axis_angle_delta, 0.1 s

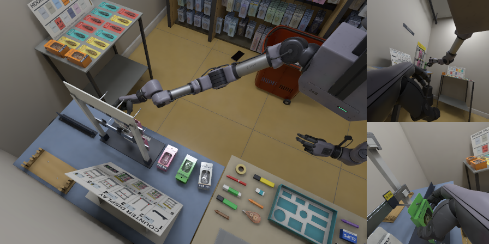R 656 -690 129, 83 22 -51, 24 -97 -1, 50, tips 15 14 125, 23 79 125, 5 79 125, -12 43 56, -28 40 51. L 80 38 53, -16 -87 -47, -76 41 -50, 63, tips 15 -8 124, 24 -86 126, 5 -86 125, -11 -40 66, -27 -38 59. Base. Camera 836 -78 1072, -35 -33 -88, -69 73 -1

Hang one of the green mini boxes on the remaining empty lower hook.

right position: 1.1 0.3 -0.2; rotation: -0.43 0.59 -0.68 0.1; gripper: 3.6; thumb: 0.1 1.4 -0.2; index: -0.1 -0.7 -0.1; middle: 0.0 -0.9 -0.2; ring: 0.0 0.0 0.0; little: 0.0 -0.1 0.1
left position: 0.0 0.0 0.0; gripper: 6.3; thumb: 0.0 0.0 0.0; index: 0.0 0.0 0.0; middle: 0.0 -0.1 0.0; ring: 0.0 0.0 0.0; little: 0.0 0.0 0.0
base: 0.0 0.0 0.0
